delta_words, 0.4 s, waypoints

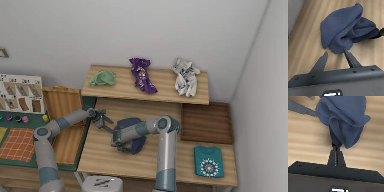R -155 1575 858, 2 98 21, 98 2 -19, 4. L -250 1591 1052, 52 85 9, 18 -1 -98, 69. Base. Camera 1637, -1 76 64, 100 1 0

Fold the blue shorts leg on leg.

R right 0 open 1 L right 17 down 25 away 4 cw 1 B500501500
